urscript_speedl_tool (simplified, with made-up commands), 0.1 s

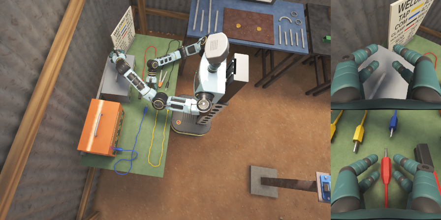R -51 1376 589, -7 61 -79, -100 0 8, 26, tips 19 -21 131, 19 21 131, -19 21 131, -19 -21 131. L -279 1113 755, -34 53 78, 91 -1 41, 26, tips 19 21 131, 19 -22 131, -19 -22 131, -19 21 131. Base. Camera 2204, 5 95 31, 100 -5 0

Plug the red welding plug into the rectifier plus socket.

right: speedl(in_tool([0.015, 0.001, -0.013, 0.00, 0.00, 0.00]), a=5)
right: rq_move(195)
right: set_thumb([0.000, 0.000, 0.000])
right: set_index([0.000, 0.000, 0.000])
right: set_middle([0.000, 0.010, -0.001])
right: set_ring([0.000, 0.000, 0.000])
left: speedl(in_tool([-0.002, -0.003, 0.002, 0.00, 0.00, 0.00]), a=5)
left: rq_move(195)
left: set_thumb([0.000, 0.000, 0.000])
left: set_index([0.000, 0.000, 0.000])
left: set_middle([0.000, 0.000, 0.000])
left: set_ring([0.000, 0.000, 0.000])
set_base([0.000, 0.000, 0.00])
